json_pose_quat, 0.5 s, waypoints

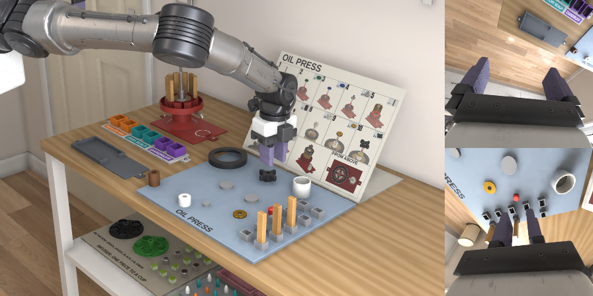R 287 -685 150, 0 0 -100, 90 -45 0, 27. L 378 -30 387, 0 0 -100, -12 -99 0, 94. Base. Camera -989 -1202 837, 80 41 -44, 46 -89 1
{"right": {"position": [0.287, -0.685, 0.150], "rotation": [0.002, -0.850, -0.527, -0.001], "gripper": 0.027}, "left": {"position": [0.378, -0.030, 0.387], "rotation": [0.002, -0.998, 0.060, -0.001], "gripper": 0.094}, "base": [0.000, 0.000, 0.000]}

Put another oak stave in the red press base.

{"right": {"position": [0.221, -0.760, 0.133], "rotation": [0.001, -0.824, -0.566, -0.003]}}
